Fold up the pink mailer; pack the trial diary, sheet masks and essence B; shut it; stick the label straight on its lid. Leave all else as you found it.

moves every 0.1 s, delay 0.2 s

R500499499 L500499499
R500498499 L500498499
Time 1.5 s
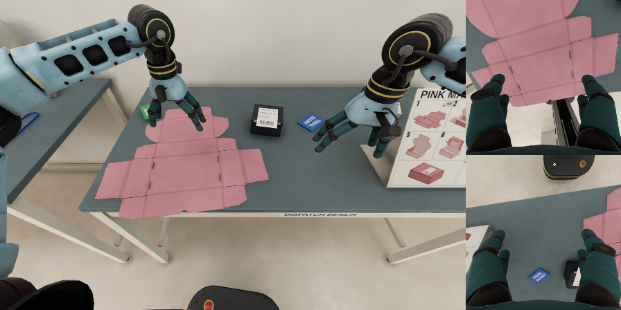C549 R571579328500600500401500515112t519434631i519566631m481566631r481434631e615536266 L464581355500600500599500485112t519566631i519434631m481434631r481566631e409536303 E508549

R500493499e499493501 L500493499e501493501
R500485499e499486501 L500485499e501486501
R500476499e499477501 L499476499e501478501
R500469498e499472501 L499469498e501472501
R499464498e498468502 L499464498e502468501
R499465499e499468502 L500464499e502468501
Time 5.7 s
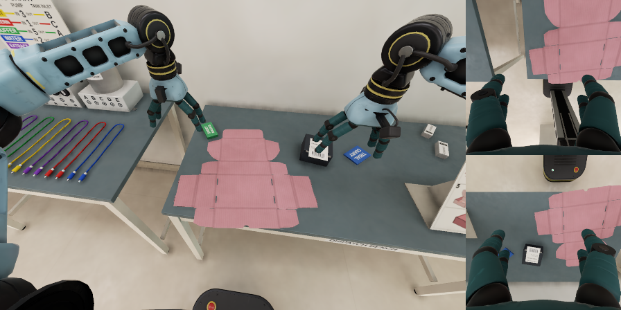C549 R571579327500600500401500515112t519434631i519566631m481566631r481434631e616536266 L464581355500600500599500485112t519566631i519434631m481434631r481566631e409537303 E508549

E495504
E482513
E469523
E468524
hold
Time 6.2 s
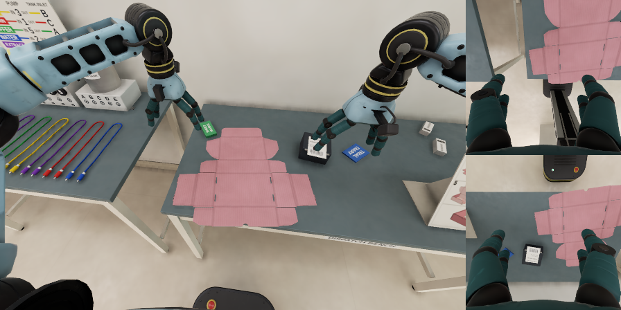C551 R568579330500600500401500511112t519434631i519566631m481566631r481434631e614535270 L460581354500600500599500489112t519566631i519434631m481434631r481566631e406536300 E506551

hold
hold
hold
hold
hold
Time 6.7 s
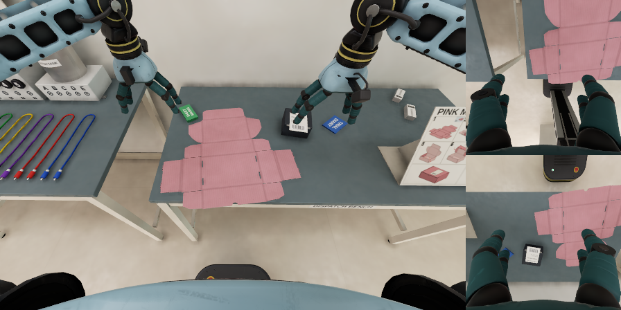C555 R558577337500600500400500502112t519434631i519566631m481566631r481434631e610534282 L449580351500600500600500498112t519566631i519434631m481434631r481566631e400535292 E500555

hold
Lt500502499i500498499m500498499r500502499
Lt500509496i500491496m500491496r500509496
Lt500519489i500481489m500481489r500519489
Lt500524484i500476484m500476484r500524484
Lt500520486i500479485m500479485r500521485
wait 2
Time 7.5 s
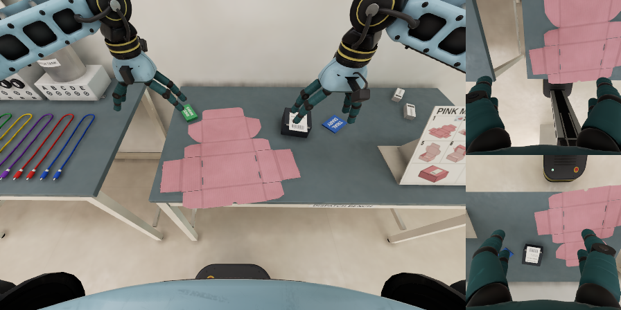C555 R558577337500600500400500502112t519434631i519566631m481566631r481434631e610534282 L449580351500600500600500498112t519590617i519412618m481412618r481588618e400535292 E500555

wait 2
Rt500498499i500502499m500502499r500498499
Rt500491496i500510496m500510496r500490496
Rt500481489i500520489m500520489r500480489
Rt500476484i500525484m500525484r500475484
Rt500480486i500521485m500521485r500479485
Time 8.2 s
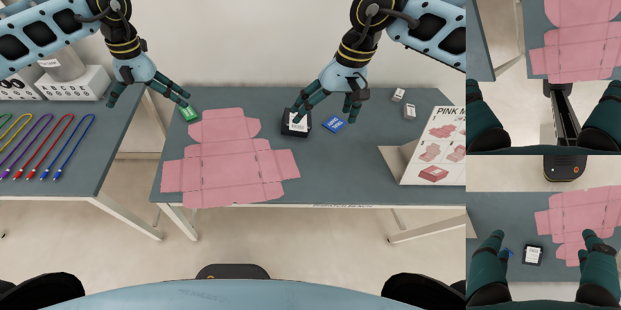C555 R558577337500600500400500502112t519429629i519571629m481571629r481429629e610534282 L449580351500600500600500498112t519594613i519406613m481406613r481594613e400535292 E500555

hold
hold
Rt500499499
hold
R499500498500500501500
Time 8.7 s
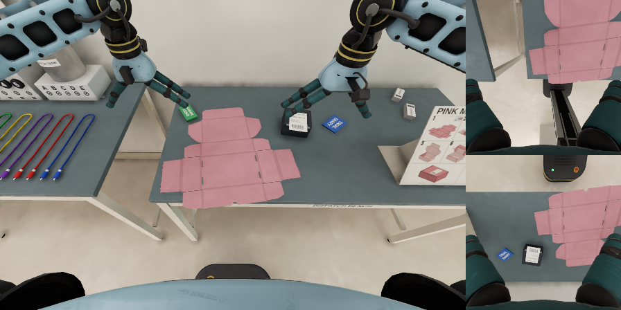C555 R558577337500600500400500502112t519406613i519594613m481594613r481406613e610534282 L449580351500600500600500498112t519594613i519406613m481406613r481594613e400535292 E500555

R493503497499499504500
R482508495497498512500
R468513492494497522500e502511501
R453516490491498533500e503513500
R439514489489500544500e505519499
R430506493488506554500e506525498
